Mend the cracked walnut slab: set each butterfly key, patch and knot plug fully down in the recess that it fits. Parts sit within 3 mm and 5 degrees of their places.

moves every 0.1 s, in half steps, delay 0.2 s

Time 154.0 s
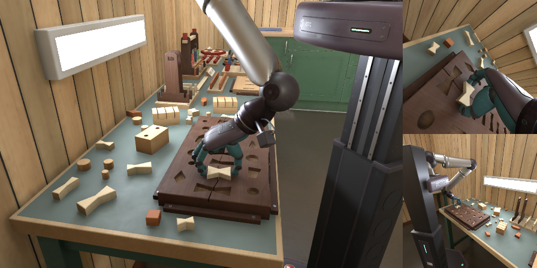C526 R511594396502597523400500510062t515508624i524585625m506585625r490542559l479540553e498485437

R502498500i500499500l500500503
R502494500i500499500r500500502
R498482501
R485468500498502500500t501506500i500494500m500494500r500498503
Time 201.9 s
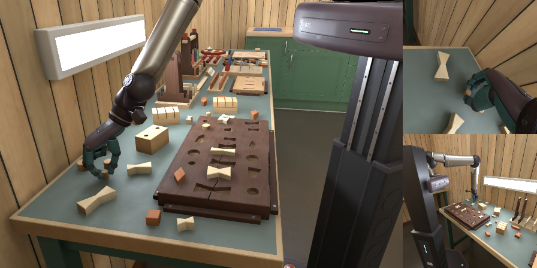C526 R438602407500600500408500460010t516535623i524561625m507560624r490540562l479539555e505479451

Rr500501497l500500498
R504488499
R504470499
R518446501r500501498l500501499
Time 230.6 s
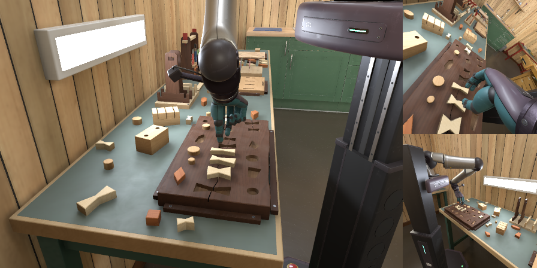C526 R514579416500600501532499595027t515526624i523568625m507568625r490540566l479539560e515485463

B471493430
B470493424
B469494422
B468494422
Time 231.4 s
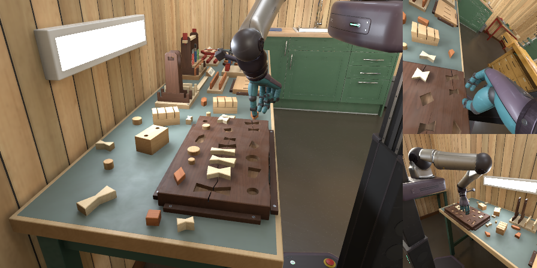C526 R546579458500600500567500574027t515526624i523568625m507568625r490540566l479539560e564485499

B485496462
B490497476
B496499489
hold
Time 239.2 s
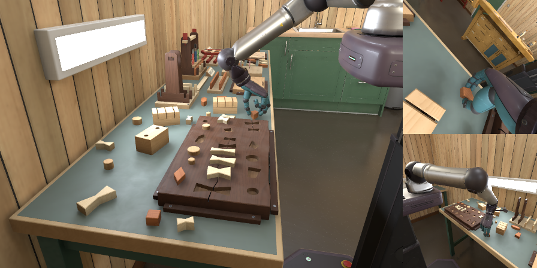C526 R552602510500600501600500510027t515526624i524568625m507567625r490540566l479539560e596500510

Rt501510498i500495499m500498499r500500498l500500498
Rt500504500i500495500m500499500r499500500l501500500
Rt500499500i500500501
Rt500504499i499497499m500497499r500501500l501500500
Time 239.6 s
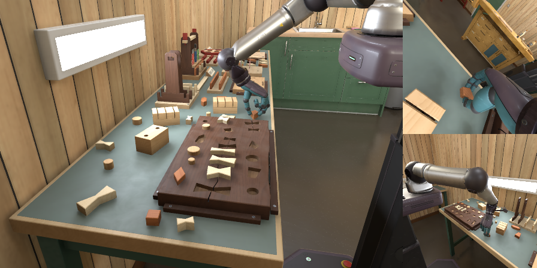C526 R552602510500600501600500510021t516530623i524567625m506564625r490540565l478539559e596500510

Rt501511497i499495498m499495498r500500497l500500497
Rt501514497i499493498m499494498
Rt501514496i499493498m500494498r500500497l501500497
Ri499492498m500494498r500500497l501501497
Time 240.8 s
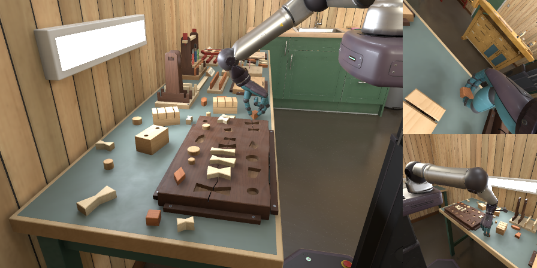C526 R552602510500600501600500510018t515531623i524565625m506562625r490541558l479540553e596500510

R498450477500466500500i499493498m500495499r499501499l500501499e508460502
R497456472500456500500t501511497m500496499
R496464466500452500500r500502499
R494472466500450500500t501509497i499494498
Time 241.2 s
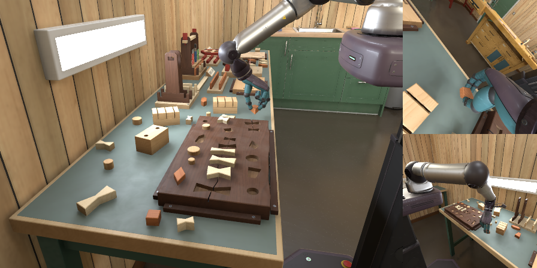C526 R551594508500600500597500523018t515530624i524565625m506561625r490542556l478541551e596495510

R495480464500450500500t501509498m500497499
R495482464500450500500t501508498
R495486462500450500500t501510498e492476498
R495488462500450500500e492478498
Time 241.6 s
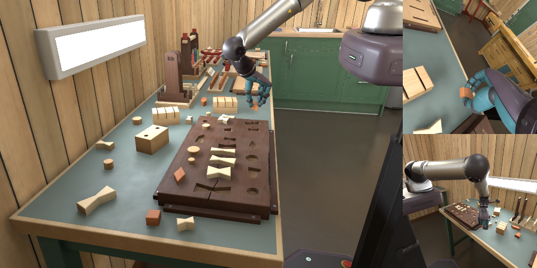C526 R550590503500600500587500549019t515530624i524565625m506561625r490543556l478542551e595489510

R495490462500448500500e489484495
R495492462500448500500
R495490462500450500500
R496490460500450500500t501508498i499495499
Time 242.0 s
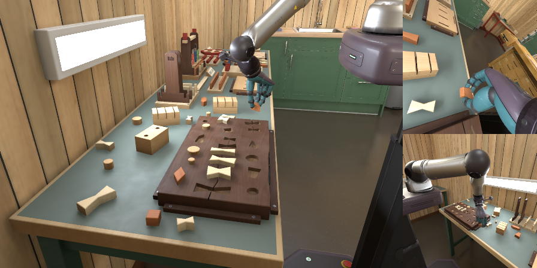C526 R549588497500600500569500572019t515530624i524565625m506562625r490543556l478542551e594485509

R494492459500450500500
R494494459500450500500m500498499e486482497
R494496459500450500500t501507498e488490497
R494494459500450500500
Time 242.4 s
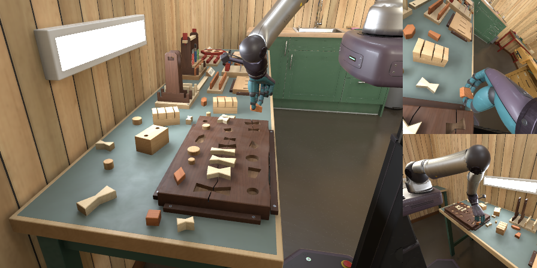C526 R548587490500600500546500589019t515530624i524565625m506562625r490543556l478542551e591482508

R496496460500450500500
R496496460502448500500
R494496459500448502500t501509498
R494496457500450500500m500497499e485486494
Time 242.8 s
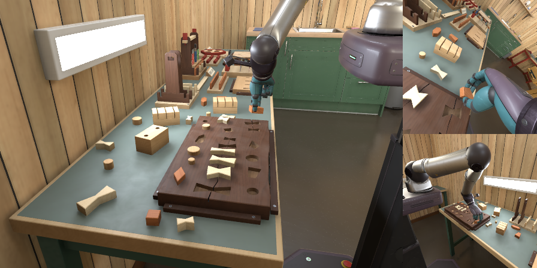C526 R547586484500600500519500598019t515530624i524565625m506562625r490543556l478542551e589479508

R494496459500450500500e489488495
R496496460500450500500i499494498
R494496459500450502500
R494496457500450500500
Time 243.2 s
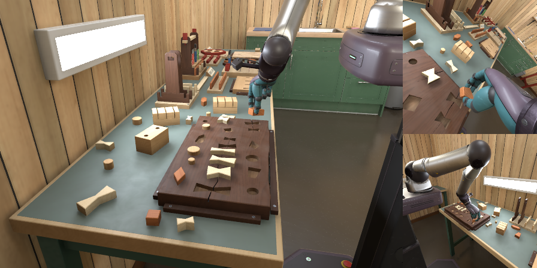C526 R546586478500600500490500600019t515530624i524566625m506562625r490543556l478542551e586477506

R494498457500450500500
R494498457500448500500e488492491
R494498457500448502500
R494498457500450502500
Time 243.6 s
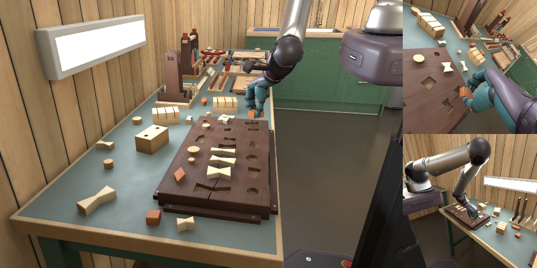C526 R544586471500600500462500593019t515530624i524565625m506562625r490543556l478542551e583474505

R494498457500450500500
R494498457500450500500e491486494
R494498457500448500500e492486492
R494498457500450500500e493488494
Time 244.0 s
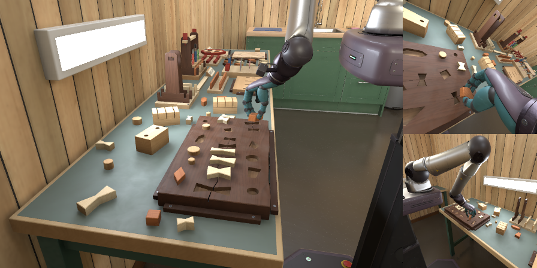C526 R543586464500600500437500578019t515530624i524565625m506562625r490543556l478542551e582472504

R494498457500450500500e492486492
R494498457500450500500
R494500457500450500500
R494500457500448502500
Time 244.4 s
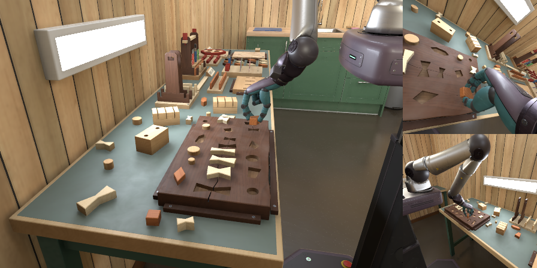C526 R542585457500600500418500557019t515530624i524565625m506562625r490543556l478542551e580470503

R494500457500450502500
R494500457500450500500e492486492
R494498457500450500500
R494500457500448500500
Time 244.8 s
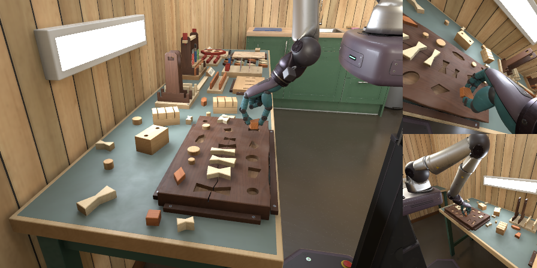C526 R541586450500600500405500531019t515530624i524565625m506562625r490543556l478542551e578467501

R494500457500448500500
R494500457500450500500
R494500457500450500500
R494502457500452500500
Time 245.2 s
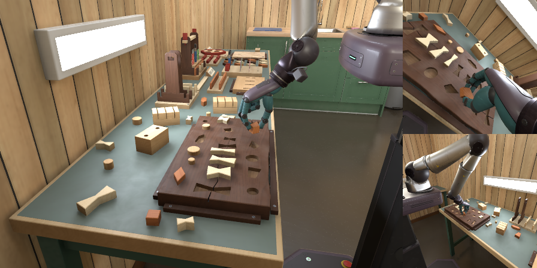C526 R540586443500600500400500502019t515530624i524565625m506562625r490543556l478542551e576465499

R495504462500454500500e487496493
R496506468500462500500
R498506477500472500500
R500508485498484501500
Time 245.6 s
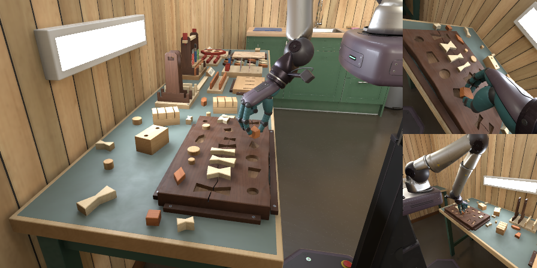C526 R538586437500600501403500475019t515530624i524565625m506562625r490543556l478542551e573463497

R500510492
hold
R502504499500498500500
hold
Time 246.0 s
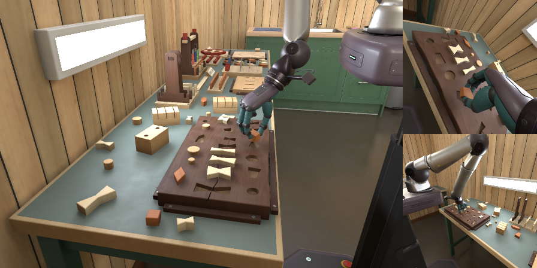C526 R538588434500600500406500466019t515530624i524565625m506562625r490543556l478542551e572464497

hold
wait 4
R502508500502502500500
R504516501
R504520501
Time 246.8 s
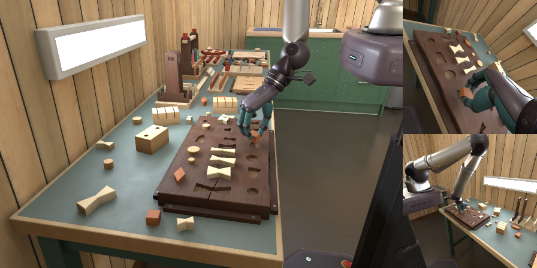C526 R538588434500600500406500465019t515530624i524565625m506562625r490543556l478542551e572465497

R502520500500502500500
R500516500
R500512498
R502508499
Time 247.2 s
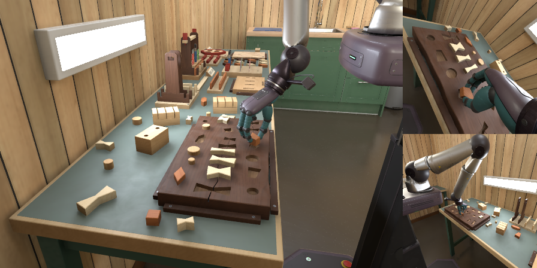C526 R538591435500600501406500466019t515530624i524565625m506562625r490543556l478542551e571468498

R502506499
R502506500
hold
hold
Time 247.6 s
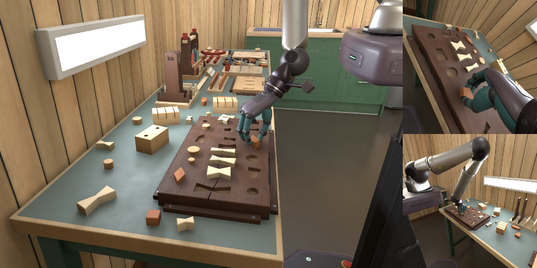C526 R538593435500600500406500466019t515530624i524565625m506562625r490543556l478542551e570470498

Rt500510497
hold
hold
R502502499m501497499
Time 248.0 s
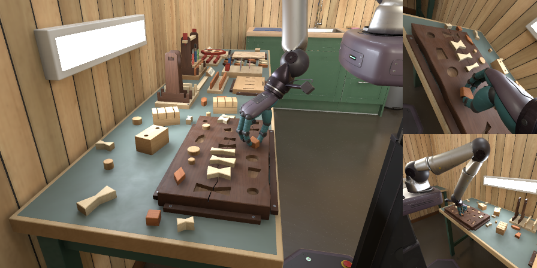C526 R538593435500600500406500466019t515530624i524565625m506562625r490543556l478542551e570471498

R502504499t500510497i498493498
hold
R500502500t500508498i499495499m500498499
R500502500t500503500i500498500m500499500
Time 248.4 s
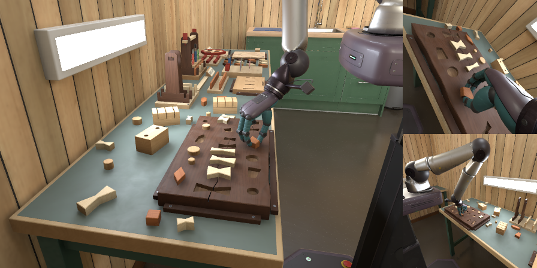C526 R538594435500600500406500467019t515530624i524565625m507562625r490543556l478542551e570471498

Rt500499500i501501500m500501500
Rt500497500i500503500m500503500
Rt500495500i500505500m500505500
Rt500494500i500505500m500508500r500498504l500498504
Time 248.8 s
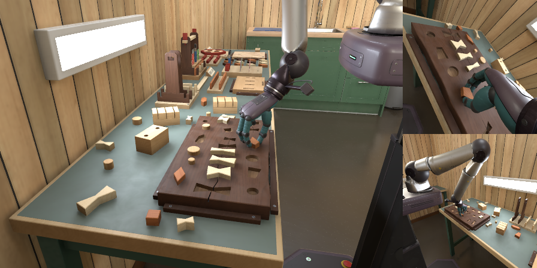C526 R538594435500600500406500466020t515529624i524566625m507562625r490543556l478542551e570472498

Rt500494500i500505500m500506500l500499503
Rt500495500i500504500r500498507l501498506
Rt500495500i500504500m500502500r500499504
R502498499t500498500i500504500r500500504l500500503
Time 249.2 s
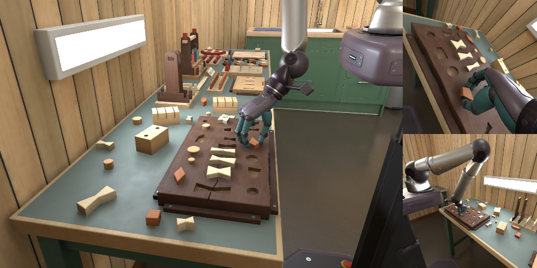C526 R538594435500600500406500466033t515523624i524572625m507570625r490542559l478540554e570472498

R502494499t500501500r500500502l500500502
R494484499i500499500m499499500r500499503l500500502
R481472495500502500500t500505500i500497500m499498500r500499501
R449466491500504500500t500502500m500499500r500500501
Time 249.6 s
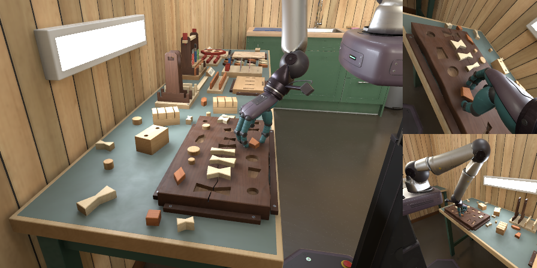C526 R538594435500600500406500466039t515520624i524576625m507572625r490541564l478539558e570471498

R417468485500506500500t500499500m500502500e454454455
R391474482500508500500t500497500m500503500e440460443
R375480480500508500500t500497500e432466435
R369482479500508500500e431472431
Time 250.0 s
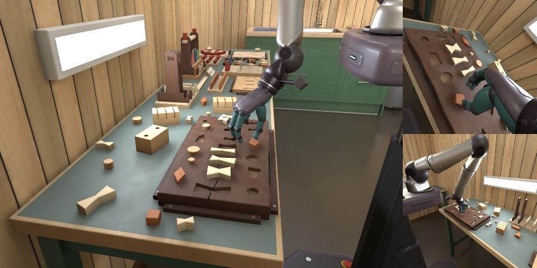C526 R531590434500600501405500468034t515523624i524573625m506571625r490540566l478539559e566465494

R367486478500508502500e432478429
R367488478500508502500e434484427
R367490478500508502500e435488423
R367492480500506500500e438492420
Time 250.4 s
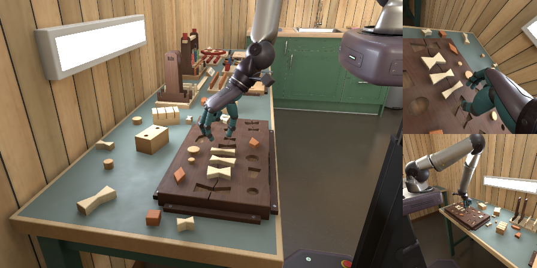C526 R510587431500600501404500472038t515520624i524573625m506573625r490540566l478539559e555460483

R367492480500506500500e439496416
R367494480500506502500e440502412
R367494480500508502500e441506406
R367498480500508502500e443512401
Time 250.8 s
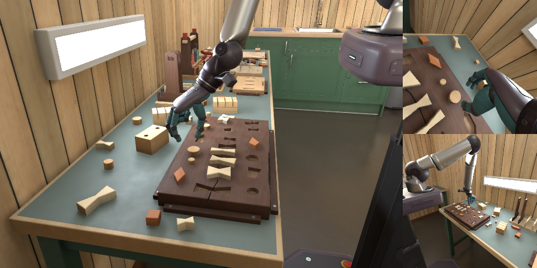C526 R488586428501600500403501476038t515520624i524573625m506573625r490540566l478539559e544458470

R367498480502508500500e445518393
R367500480502508500500e446526383
R367502478
R373508480500506502500
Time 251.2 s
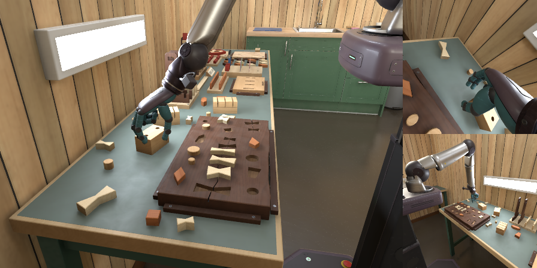C526 R466586424501600500402501480038t515520624i524573625m506573625r490540566l478539559e535460454

R383512480500506502500
R411520485
R441526489
R470526496
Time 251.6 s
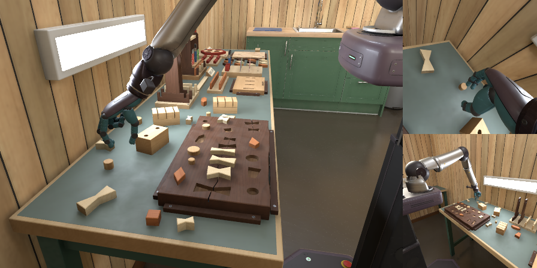C526 R444588421501600500401501484038t515520624i524573625m506573625r490540566l478539559e527467434

R489522501
hold
hold
hold
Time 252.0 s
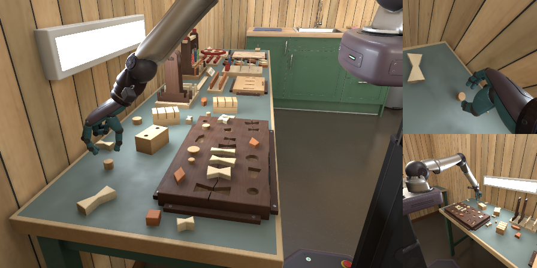C526 R436592420501600500401501485038t515520624i524573625m506573625r490540566l478539559e524475427

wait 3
R503498505
hold
R503498505
hold
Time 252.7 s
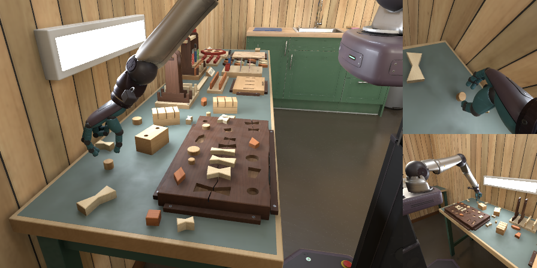C526 R436593420500600500401500485038t515520624i524573625m506573625r490540566l478539559e524476427

hold
R503514503
R505528505
R505540505t500504500i500498500m500498500
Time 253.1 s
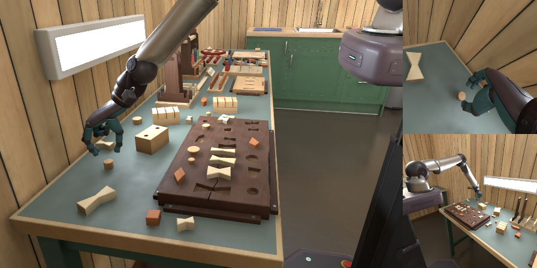C526 R436593420500600500401500485038t515520624i524573625m506573625r490540566l478539559e524476427

R503540505500502502500i500496500m500495500
R503534503t500501500i500499500m500499500
R501526502t500504500i500498500m500498500
Rt500502500i500498500
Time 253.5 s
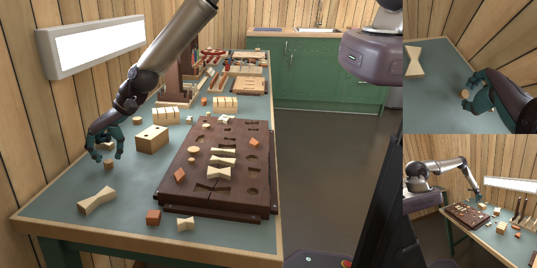C526 R437599421500600500401500485032t515523624i524571625m506570625r490540566l478539559e523481429

Rt500503500m500497500
Rt500499500i500501500m501500500
Rt500504499i500498499m500498499
Rt500503500i500496500m500495500
hold
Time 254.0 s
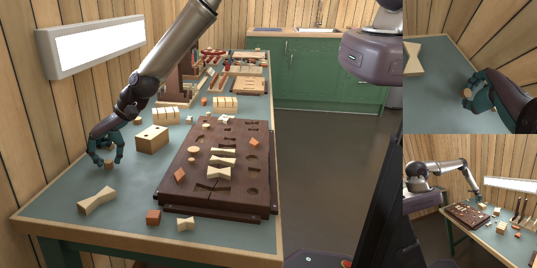C526 R436602421500600500401500486028t515526624i524569625m506569625r490540566l478539559e523484429

Rt500502501i500497501
Rt500501500i499500500
Rt500506499i499498499m500498499r500500499l501500499
Rt501511497i499496498m500496498r500500497l501500497
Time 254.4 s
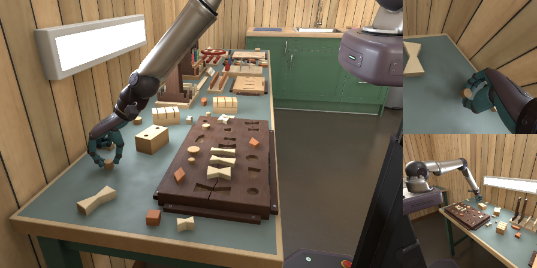C526 R436602421500600500401500486022t515528624i524566626m506564625r490540566l478539559e523484429

Ri500495499m500495498
Rt501511497i500493499m500494498r500500497l501500497
Rr500500497l501500498
Ri499493498l500500498
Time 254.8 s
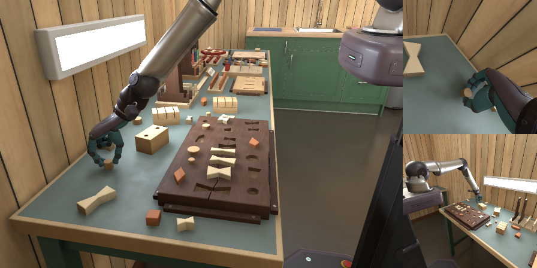C526 R436602421500600500401500486019t516530624i523566625m506563625r490540563l479539557e523484429

Rr500500497l500500498
hold
Rt500510498i499495499m500496499r499501497l500501498
Rl500501498
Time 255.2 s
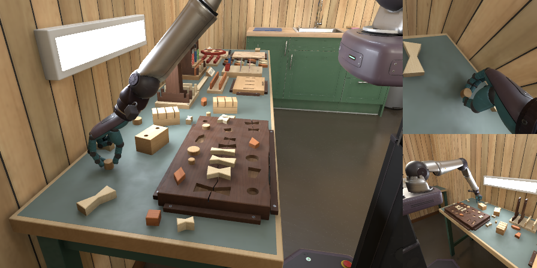C526 R436602421500600500401500486019t515530624i524565625m506563625r491540560l479539554e523484429

R504488501t500509498
R506472500t501508498i499495499m500496499r500501499l500501499
R520450493t501506498i499496499m500497499
R541432484t501504499i499497499m500498499r500502499
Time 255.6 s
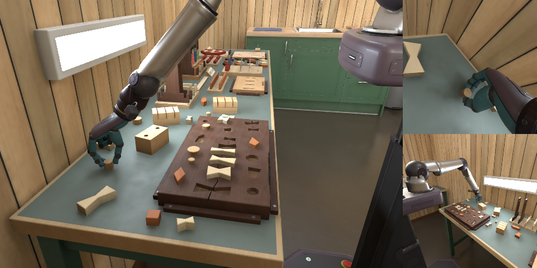C526 R437601421500600500401500486019t515530624i524565625m506563625r490541557l479540552e523484429

R571428473t500504499r500501501l500500501
R596436463
R615450453t500506498
R625464448t501507498i500496499
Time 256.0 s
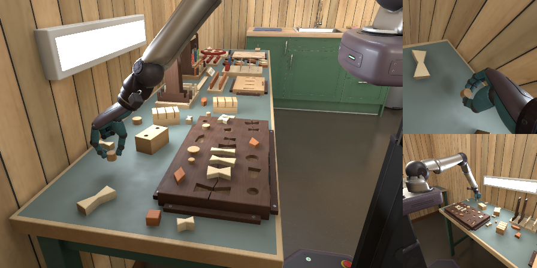C526 R441592418499600500401499486020t515529624i524565625m507563625r490542557l478541552e525472431

R627474446m500497499r500500499
R629482447t501509498i499495499m499496499l501500499
R630486445t501510498
R631488447i499494499m500496499r500501499l500501499
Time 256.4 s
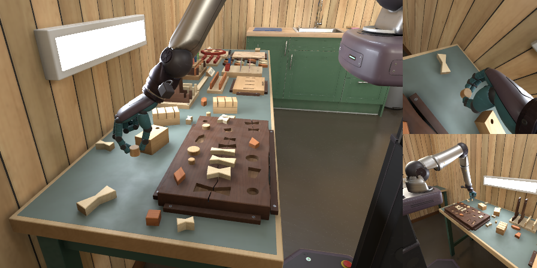C526 R460585410499600500401499486019t515530624i524565625m507563625r490542558l478541553e530459438

R630490445
R631492447t500508498i500495499
R629494447t500506499i499496499m500497499
R631496447t500504499i499497499m500498499r500500501l501499501
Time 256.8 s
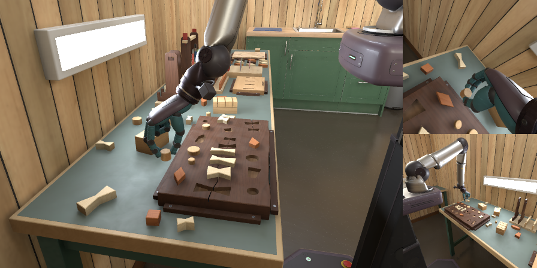C526 R482583401499600500401499486019t515530624i524565626m506563625r490543557l478542551e534454440

R629498447t500503499i499498499m500499499r500499502l501499502
R630500445m500499500r500499503l501499502
R627504446t501503499r500499503l500499503
R625508449t501506498i500496499m500498499l500499502
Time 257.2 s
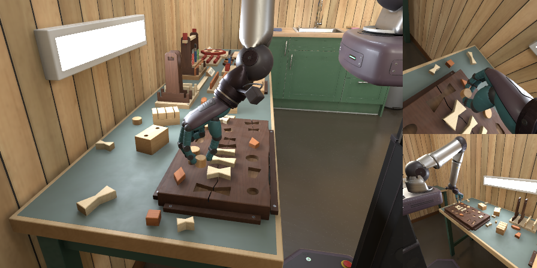C526 R503583392499600500401499486020t515529624i524565626m506563625r490543557l479541552e534452437

R606516457t501508498m500497499r499500500l500500499e477540455
R580522469i499495499r499501498e476548465
R551526480t501510498i499494499m500496499r500501497
R527522492l500501498
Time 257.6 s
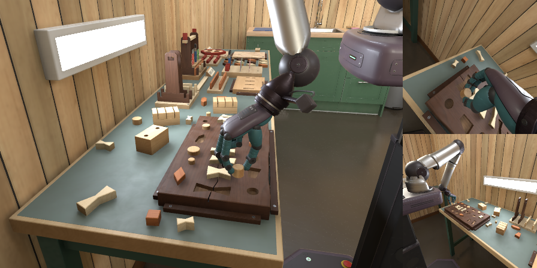C526 R522584384499600500401499486019t515530624i524565625m506563625r490542560l478540554e531456429

R511516497r500501498
R504508501t500507498i499495498
Rt500505499i499496499m500498499r500500499
Rt500504499i499497499r500499501l501500501
